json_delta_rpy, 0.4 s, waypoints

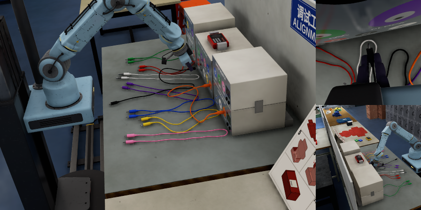R 650 56 58, 40 0 -92, 1 -100 0, 11. Base. Camera 380 -1637 889, 5 86 -51, 99 -13 -11

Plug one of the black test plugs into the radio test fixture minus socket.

{"arm": {"position": {"x": 3.2, "y": -0.1, "z": -0.3}, "rotation": {"roll": 0.1, "pitch": 0.0, "yaw": -0.2}, "grip": 0.01}}
